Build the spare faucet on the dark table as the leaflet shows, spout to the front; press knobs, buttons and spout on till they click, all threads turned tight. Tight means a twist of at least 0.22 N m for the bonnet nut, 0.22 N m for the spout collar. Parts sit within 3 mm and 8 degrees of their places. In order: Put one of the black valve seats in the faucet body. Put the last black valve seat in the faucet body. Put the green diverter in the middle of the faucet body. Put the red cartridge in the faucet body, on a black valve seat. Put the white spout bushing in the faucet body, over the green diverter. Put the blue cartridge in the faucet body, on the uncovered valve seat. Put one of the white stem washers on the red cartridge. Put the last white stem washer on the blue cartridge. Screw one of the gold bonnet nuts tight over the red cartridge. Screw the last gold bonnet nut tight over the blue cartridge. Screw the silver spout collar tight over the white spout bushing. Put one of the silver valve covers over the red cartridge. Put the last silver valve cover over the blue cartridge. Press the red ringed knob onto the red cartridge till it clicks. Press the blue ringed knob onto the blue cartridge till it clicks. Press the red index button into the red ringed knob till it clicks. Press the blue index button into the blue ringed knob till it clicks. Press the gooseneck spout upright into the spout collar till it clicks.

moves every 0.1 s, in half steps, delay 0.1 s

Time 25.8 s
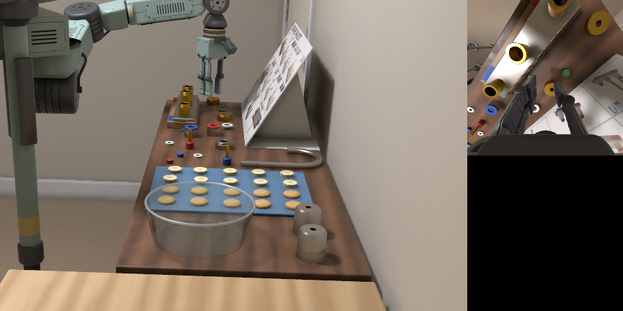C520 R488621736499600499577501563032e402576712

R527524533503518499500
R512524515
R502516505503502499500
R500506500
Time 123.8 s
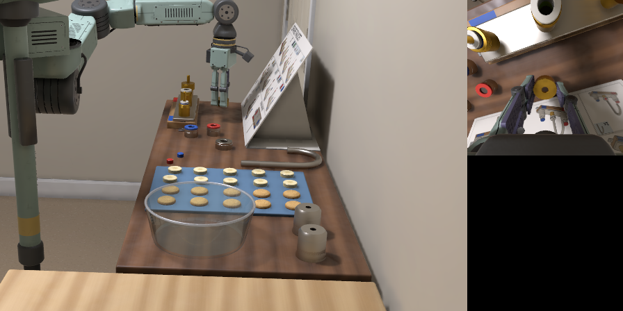C520 R493625728500600500522500598039e405571711

R481474487500400500500
R479474486500398500500e480488497
R478476484498400499500e477494498
R476480483498398499500e476504502
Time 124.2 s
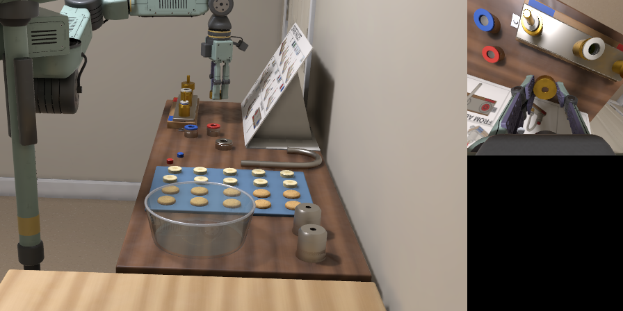C520 R489620725500600501453500588039e401565709

R476480483499400502500e478494496
R474482484499400502500e477488494
R474484482500400500500e474494495
R474484482500398500500e472492494
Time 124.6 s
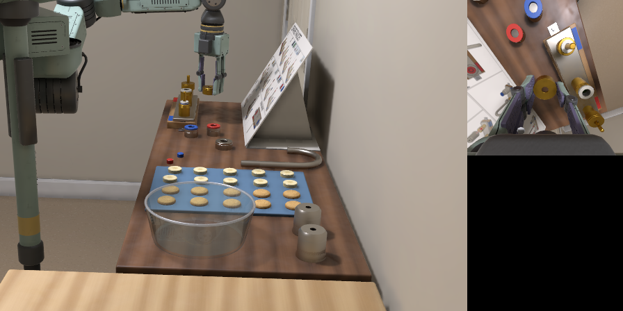C520 R484616721500600500407500536039e396564708

R474484482498400499500e475500498
R474484482498398499500e474492495
R472486482500400500500e476496496
R472484482499404502500e476496496
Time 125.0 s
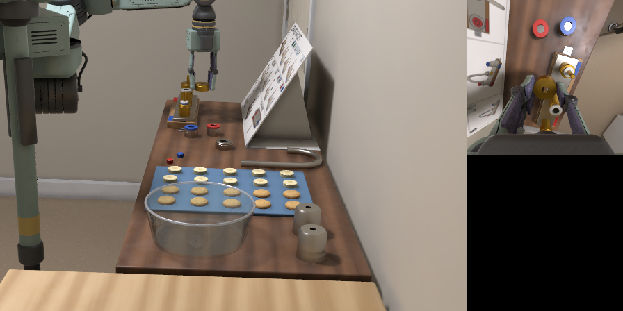C520 R478613718500600500406500465039e390564707

R472486482499418502500e475490491
R474486482500432500500
R472488482500444500500
R472490482498462499500
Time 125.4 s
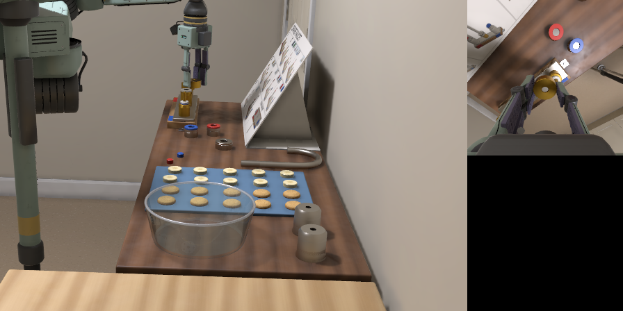C520 R473610714500600501439501421039e384561705

R472496482498476499500
R481508487
R490516492
R496514499499500502500
